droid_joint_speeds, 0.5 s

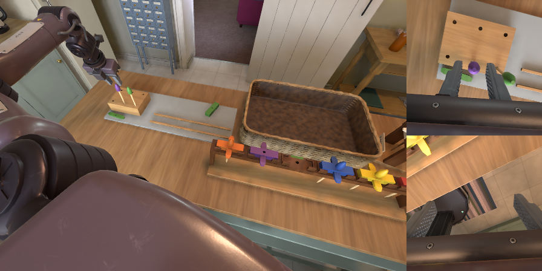R joints 140 50 -141 93 -80 29 122, 495 -363 1176, 0 0 -100, 0 -100 0, 110. L joints 117 96 -115 68 -71 -5 -88, 393 718 1061, 27 18 -95, 50 -87 -2, 33. Torso joints 839. Base. Head 36 54. Camera 113 45 1543, 47 35 -81, 59 -80 0

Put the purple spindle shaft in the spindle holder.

[0.00, 0.00, 0.00, 0.00, 0.00, 0.00, 0.00, 0.00, -0.11, 0.01, -0.11, 0.03, 0.21, 0.07, 0.05, 0.70, 0.000, 0.000, 0.000, 0.000, 0.00, 0.00]
